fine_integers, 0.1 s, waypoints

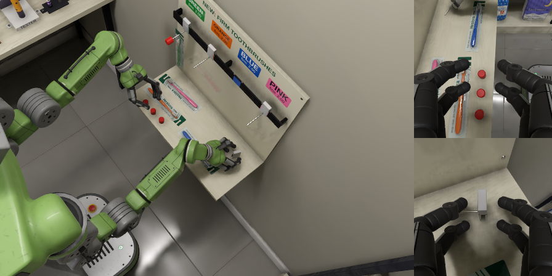R 679 -222 33, 69 -29 -67, -37 -93 2, 39, tips 18 -28 147, 18 28 147, -18 28 147, -18 -28 146. L 540 106 139, 13 -69 -72, -99 -7 -12, 36, tips 18 26 147, 18 -26 147, -18 -26 147, -18 26 147. Base. Camera 176 -468 1389, 32 24 -92, 76 -64 10
67943,-22163,3307,26763,-4989,11844,3945,1843,-2765,14663,1842,2779,14678,-1842,2756,14655,-1842,-2797,14645,54003,10614,13864,18337,-17998,8601,3632,1842,2633,14681,1842,-2599,14662,-1842,-2599,14662,-1842,2599,14663,0,0,0

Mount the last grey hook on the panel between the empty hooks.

67925,-22172,3272,26765,-4981,11883,3989,1843,-2756,14664,1842,2822,14680,-1842,2747,14661,-1842,-2803,14627,53937,10698,13892,18328,-18014,8616,3668,1842,2574,14704,1842,-2633,14670,-1842,-2633,14670,-1842,2634,14670,44,4,-3
